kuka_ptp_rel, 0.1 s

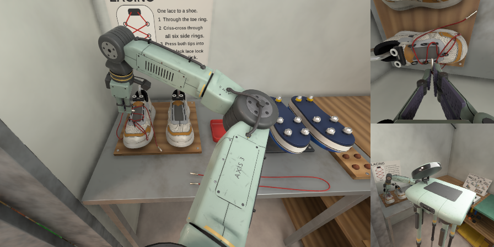R joints 50 101 -70 100 97 -91 -23, 774 40 160, 28 14 -95, -93 28 -23, 5. Torso joints 599. Base. Head -17 41. Camera 236 -25 516, 72 -22 -66, -29 -96 0

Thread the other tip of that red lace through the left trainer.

PTP_REL {A1 1.52, A2 -1.63, A3 0.00, A4 1.31, A5 -1.62, A6 1.78, A7 -1.79}
GRIP(0.1)
